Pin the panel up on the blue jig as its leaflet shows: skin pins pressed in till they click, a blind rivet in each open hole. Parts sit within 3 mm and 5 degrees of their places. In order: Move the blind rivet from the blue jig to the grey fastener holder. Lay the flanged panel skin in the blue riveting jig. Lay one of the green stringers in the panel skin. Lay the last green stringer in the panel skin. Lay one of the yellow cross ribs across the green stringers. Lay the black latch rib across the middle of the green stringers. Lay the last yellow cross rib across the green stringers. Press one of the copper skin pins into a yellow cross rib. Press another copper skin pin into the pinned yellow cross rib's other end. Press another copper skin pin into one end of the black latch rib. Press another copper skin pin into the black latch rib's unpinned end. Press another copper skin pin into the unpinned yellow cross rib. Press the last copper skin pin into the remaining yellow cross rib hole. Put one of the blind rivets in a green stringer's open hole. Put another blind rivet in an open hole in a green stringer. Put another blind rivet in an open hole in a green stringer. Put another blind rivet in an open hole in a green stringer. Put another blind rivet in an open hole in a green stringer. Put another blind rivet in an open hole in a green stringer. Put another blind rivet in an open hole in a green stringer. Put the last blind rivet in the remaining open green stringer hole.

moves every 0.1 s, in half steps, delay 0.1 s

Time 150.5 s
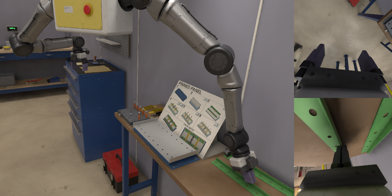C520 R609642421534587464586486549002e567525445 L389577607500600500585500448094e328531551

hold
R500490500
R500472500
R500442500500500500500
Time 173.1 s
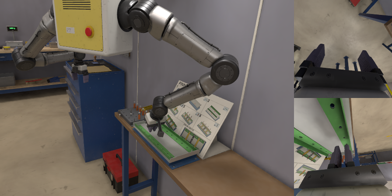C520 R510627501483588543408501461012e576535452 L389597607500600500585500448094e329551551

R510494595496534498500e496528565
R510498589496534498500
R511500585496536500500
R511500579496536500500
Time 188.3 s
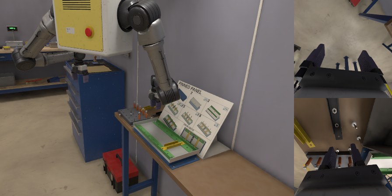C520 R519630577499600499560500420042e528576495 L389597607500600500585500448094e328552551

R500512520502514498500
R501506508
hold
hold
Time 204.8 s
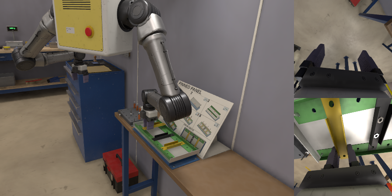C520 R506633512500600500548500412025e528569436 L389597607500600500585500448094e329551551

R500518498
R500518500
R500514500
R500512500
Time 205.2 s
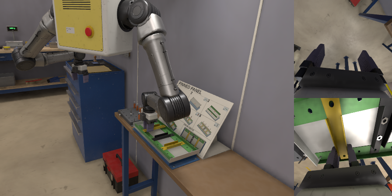C520 R506637512500600501547501412025e527569436 L389597607500600500585500448094e329551551

R500508500
R500504500
hold
hold
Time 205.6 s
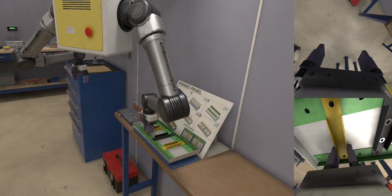C520 R506639512500600501547501412025e527570436 L389597607500600500585500448094e329551551

R498500500
hold
R498500500
R498500500500500500513
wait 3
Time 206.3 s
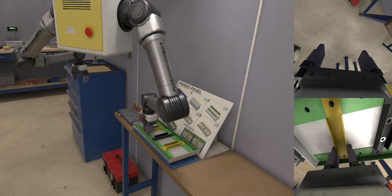C520 R506639512500600500547500412025e527570436 L389597607500600500585500448094e329551551

hold
hold
hold
hold
R500490500
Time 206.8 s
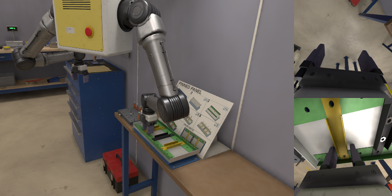C520 R506639512500600501547500412038e527570436 L389597607500600500585500448094e329551551

R500478502
R500464518
R497456536500500500490
R493458563
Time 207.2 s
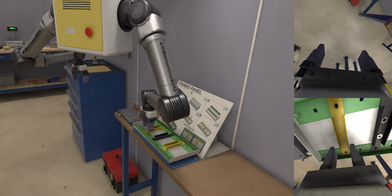C520 R506633515500600501547501412038e527570437 L389597607500600500585500448094e329551551

R491464583
R490470593
R490474595e488530593
R490480593e488524595
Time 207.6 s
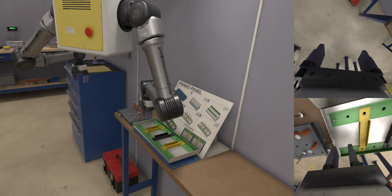C520 R504625533500600501547501412028e524576451 L389597607500600500585500448094e329551551

R490486595e484518594
R489496587e483512586
R490504573
R494508549
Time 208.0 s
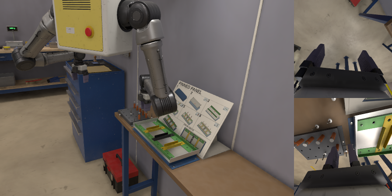C520 R502623552500600500547500412028e521580471 L389597607500600500585500448094e329552551

R496510528
R499506512
hold
hold
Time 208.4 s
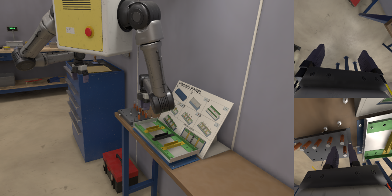C520 R501625558500600501547500412028e519581478 L389597607500600500585500448094e328552551

hold
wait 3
R508512503
R515524507
R513538507
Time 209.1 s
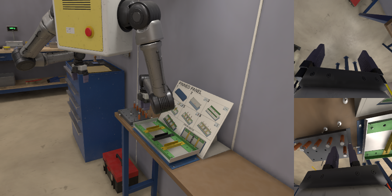C520 R502626558500600501547501412028e520581478 L389597607500600500585500448094e329552551

R506548505
R502544502
R502532500
R502516500
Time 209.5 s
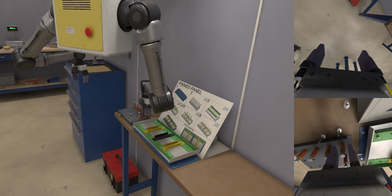C520 R504635559500600500547500412028e519581479 L389597607500600500585500448094e329552551

hold
hold
R500500500498500500472
hold
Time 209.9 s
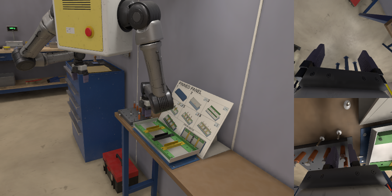C520 R504637559500600500547500412028e519581479 L389597607500600500585500448094e329552551

hold
hold
hold
hold
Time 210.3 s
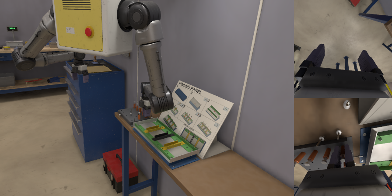C520 R504637559500600500547500412013e519581480 L389597607500600500585500448094e328552551

hold
hold
R500486500
R500470500
R505452492
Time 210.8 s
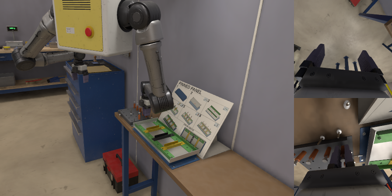C520 R504635559500600500547500412012e519581480 L389597607500600500585500448094e328552551

R514440477
R532446449e536490451
R546462424e546484426
R554478409e546478410
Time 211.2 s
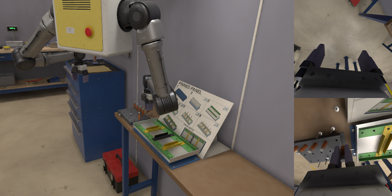C520 R508623552500600500547500412012e523580474 L389597607500600500585500448094e328552551

R556490405e546470404
R558498405
R558500405
R558500405
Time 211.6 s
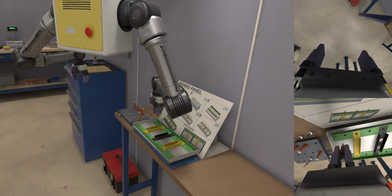C520 R521621531500600500547500412012e533573453 L389597607500600500585500448094e329551551

R556500405
R558500405
R558502405
R558504405
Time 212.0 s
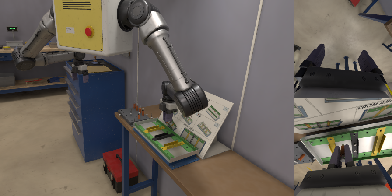C520 R533621510500600500547500412012e542561433 L389597607500600500585500448094e329551551

R556508407e541414434
R553514411
R547518422
R531518445
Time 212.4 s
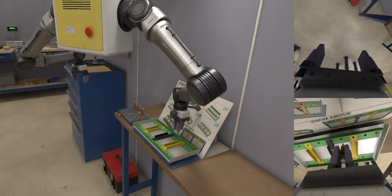C520 R545623490500600500547500412012e550543418 L389597607500600500585500448094e329551551

R517516468
R509510487
hold
hold
